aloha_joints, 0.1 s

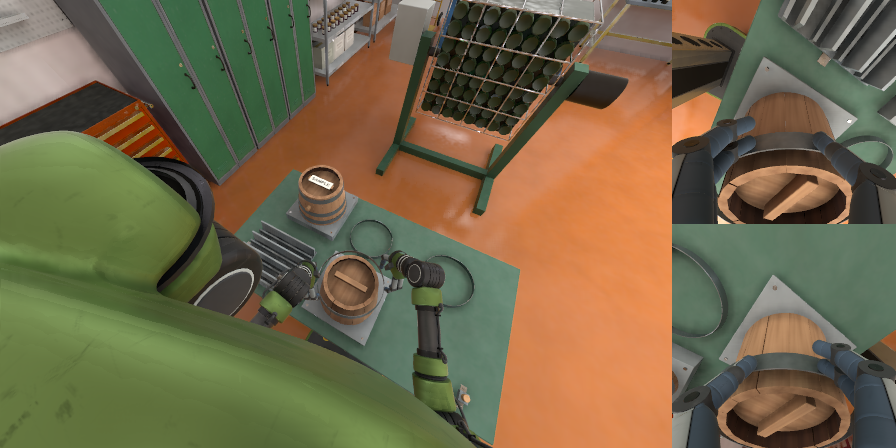R joints -25 -8 109 23 -64 162, 403 2 189, -11 16 -98, -72 -69 -3, 63, tips 0 -39 146, 12 39 147, -12 44 147. L joints -6 -48 132 -20 -47 -135, 248 214 187, 9 -14 -99, 89 45 2, 62, tips 0 40 145, 12 -39 147, -12 -38 146. Torso joints 784. Base. Camera 89 34 1004, 44 25 -86, 50 -87 0
[-0.105, -0.833, 2.309, -0.356, -0.813, -2.351, 0.49, 0.000, 0.040, 0.145, 0.012, -0.039, 0.147, -0.012, -0.038, 0.146, -0.438, -0.146, 1.905, 0.401, -1.116, 2.828, 0.50, 0.000, -0.039, 0.146, 0.012, 0.039, 0.147, -0.012, 0.044, 0.147, 0.784, 0.000, 0.000, 0.000]

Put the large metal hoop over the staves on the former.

[-0.119, -0.767, 2.078, -0.426, -0.639, -2.232, 0.47, 0.000, 0.041, 0.145, 0.012, -0.040, 0.147, -0.012, -0.030, 0.145, -0.453, -0.147, 1.691, 0.468, -0.919, 2.731, 0.50, 0.000, -0.042, 0.146, 0.012, 0.039, 0.147, -0.012, 0.038, 0.147, 0.784, 0.000, 0.000, 0.000]
